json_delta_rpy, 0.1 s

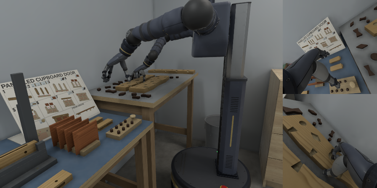R 521 -81 860, 5 0 -100, 100 2 5, 53, tips 13 7 125, 20 42 64, 3 109 125, -14 107 121, -21 38 55. L 470 384 971, 0 0 -100, -100 0 0, 96, tips 15 12 123, 21 -106 124, 4 -106 125, -13 -107 122, -28 -104 102. Base. Camera 92 1173 1133, 30 -91 -27, -95 -30 -5

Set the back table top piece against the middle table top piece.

{"right": {"grip": 0.51, "thumb": {"thumb_x": 8.0, "thumb_y": -54.2, "thumb_z": 8.9}, "middle": {"middle_x": -1.4, "middle_y": 33.8, "middle_z": -4.4}, "ring": {"ring_x": -4.8, "ring_y": 36.9, "ring_z": -7.9}}}
